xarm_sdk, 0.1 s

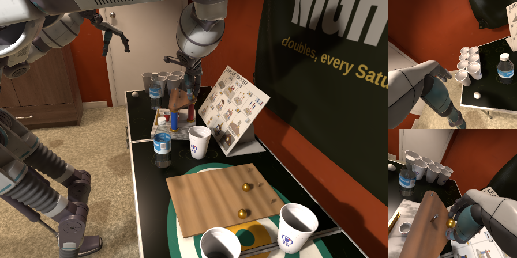R 640 165 177, 1 1 -100, 55 83 2, 33, tips 21 31 153, 33 85 155, 9 85 154. L 314 581 284, 2 2 -100, -87 -50 -3, 119, tips 21 14 152, 30 -130 154, 6 -130 154. Base. Camera 333 -846 624, 26 81 -52, 96 -28 5
right.set_servo_cartesian([640.4, 165.3, 177.4, 179.1, 0.0, 146.3])
right.set_gripper_position(236)
right.move_thumb(21.3, 31.4, 153.1)
right.move_index(33.3, 85.0, 154.9)
right.move_middle(8.9, 84.7, 154.4)
left.set_servo_cartesian([314.2, 580.9, 284.0, -178.5, 0.5, -60.0])
left.set_gripper_position(850)
left.move_thumb(21.4, 13.5, 151.9)
left.move_index(29.9, -129.6, 153.6)
left.move_middle(5.8, -130.1, 154.5)
base.move(0.0, 0.0, 0.0)

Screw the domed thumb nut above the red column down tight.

right.set_servo_cartesian([640.4, 166.2, 177.3, 179.1, 0.0, 146.3])
right.set_gripper_position(160)
right.move_thumb(21.3, 37.9, 153.1)
right.move_index(33.3, 77.3, 154.9)
right.move_middle(8.9, 78.1, 154.4)
base.move(0.0, 0.1, 0.0)
